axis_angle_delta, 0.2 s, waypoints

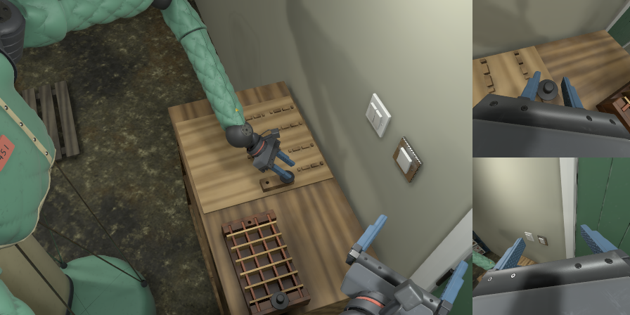R 878 -305 692, 65 75 -12, 76 -65 7, 110. L 801 241 80, 77 -27 -58, -33 -95 0, 42. Camera 612 -566 1285, 1 58 -81, 100 -2 0

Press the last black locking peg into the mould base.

right position: 0.0 0.1 0.0
left position: 0.0 -0.1 -1.6
